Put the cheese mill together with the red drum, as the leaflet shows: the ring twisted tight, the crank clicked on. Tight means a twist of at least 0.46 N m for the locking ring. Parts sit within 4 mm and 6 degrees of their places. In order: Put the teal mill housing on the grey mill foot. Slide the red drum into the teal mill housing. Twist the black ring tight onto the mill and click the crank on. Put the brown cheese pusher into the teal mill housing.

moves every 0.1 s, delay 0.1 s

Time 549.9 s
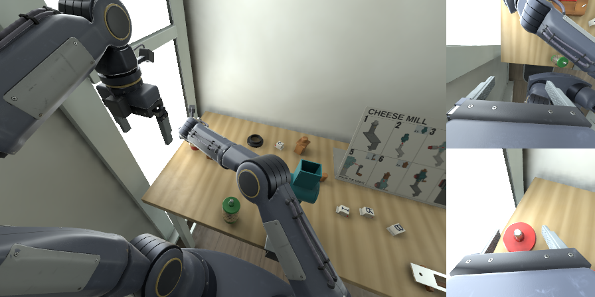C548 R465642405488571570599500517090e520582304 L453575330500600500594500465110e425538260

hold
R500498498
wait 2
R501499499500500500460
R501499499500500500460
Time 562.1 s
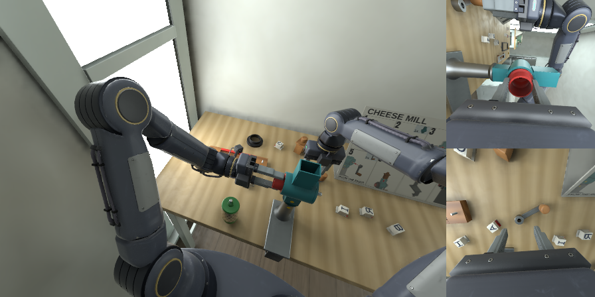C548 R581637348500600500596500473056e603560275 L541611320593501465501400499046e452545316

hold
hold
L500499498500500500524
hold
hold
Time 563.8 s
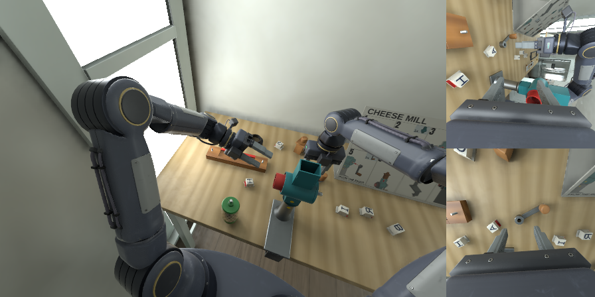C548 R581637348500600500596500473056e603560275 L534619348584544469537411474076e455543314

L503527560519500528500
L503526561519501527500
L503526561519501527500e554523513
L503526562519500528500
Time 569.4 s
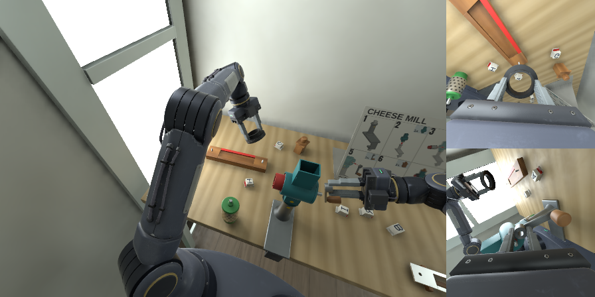C548 R577617317409531526518590459025e628577228 L528618377542587473574485566057e484552319

R494486474502505525500 L497487471477474498500
R484492487501503515500 L497488472476476499500
R482496497501501506500 L495489473475478500500
L496490472473479502500
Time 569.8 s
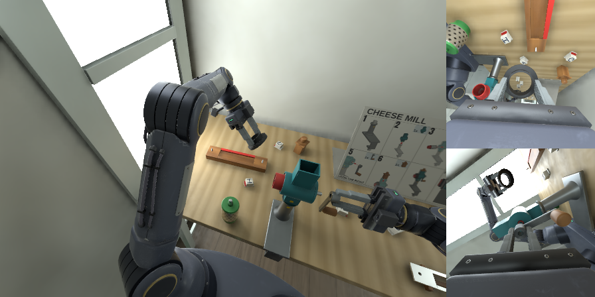C548 R573612309406500534487591462025e630588214 L527613365556574462544512589057e478546315

L497490471472480503500
L497490470471480503500
L497492471472480503500e493493490
R498499499 L496494473472481503500e494494490
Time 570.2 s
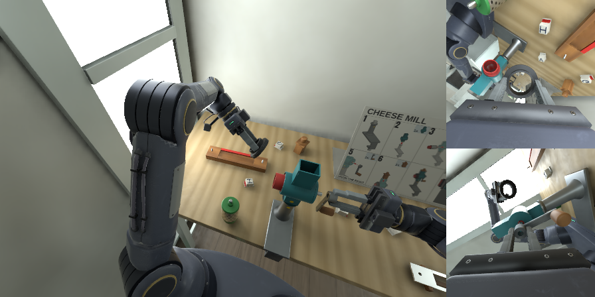C548 R572612309406500534486592462025e631589214 L527609352567558453515551585057e474542310

L496496472471483503500
L495499471470486505500
L495501471469488506500
L495503471468489506500
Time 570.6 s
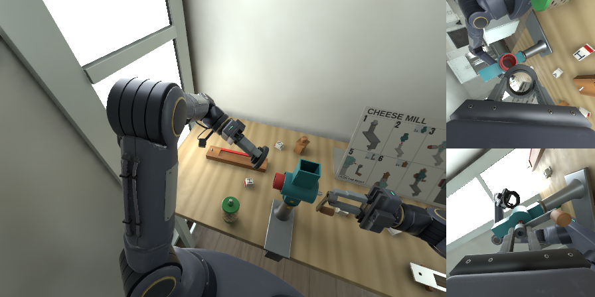C548 R572611309406500534486592462025e631589214 L525608340575541449492583555057e471540306

L495504472468489506500
L497504473469489506500e502500500
L503503477475491505500
L512502481485494503500
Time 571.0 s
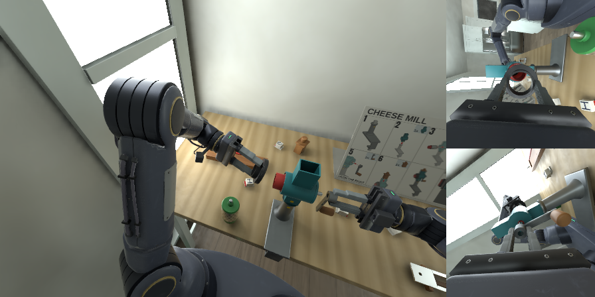C548 R572611309406500534487592462025e631589214 L524610328581523447478597509057e470539306

L513501487494498501500
L507500493
L502500497
hold
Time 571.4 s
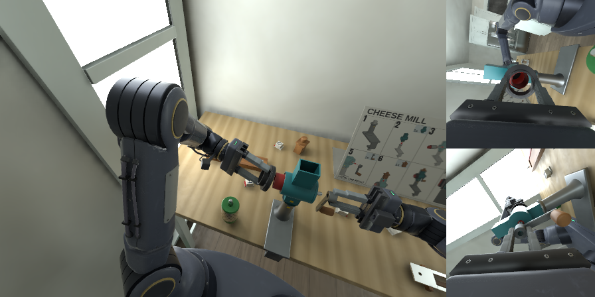C548 R572612309406500534486592462025e631589214 L529610324583520447476597499057e471539305

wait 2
L500500499
L502500499
L504500499
L504500498
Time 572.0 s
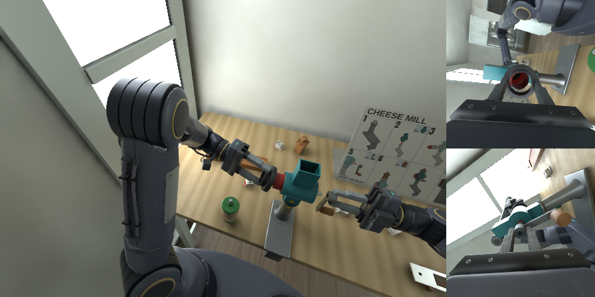C548 R572612309406500534486592462025e631589214 L530610324583519447476597499057e472539305

L504500498
L504500498501500501500
L504500498
L504500498500500500500
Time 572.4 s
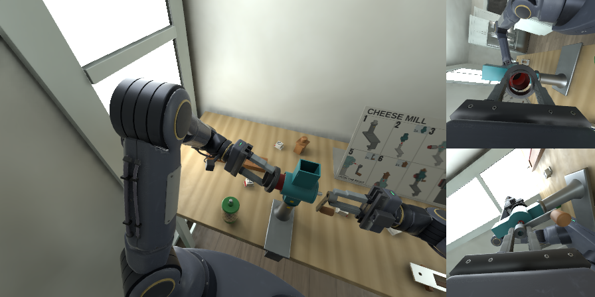C548 R572612309406500534486592462025e631589214 L532611323583520447476597499057e473539304

L503501498
L501503499500500499500
L500503499499500497500
L501502498498500494500
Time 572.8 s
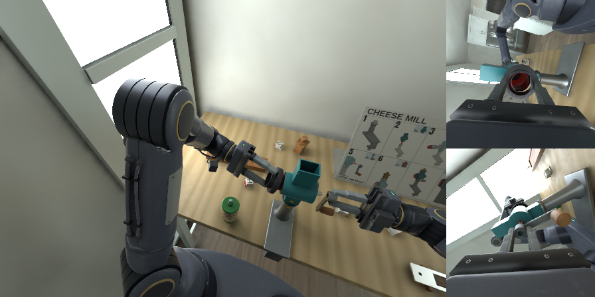C548 R572612309406500534486592462025e631589214 L534611323583520447476597499057e474540305

L503502498498500493500
L504501498498500494500
L503499498498500496500
L503497497
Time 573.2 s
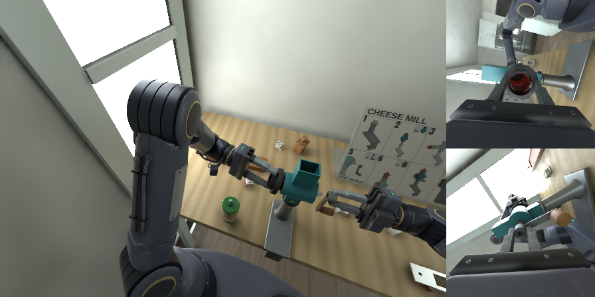C548 R572612309406500534487592462025e631589214 L535612322584510447486599496057e476542309

L503495497500500498500
L503496497500500498500
L503498498
L502500498499500498500
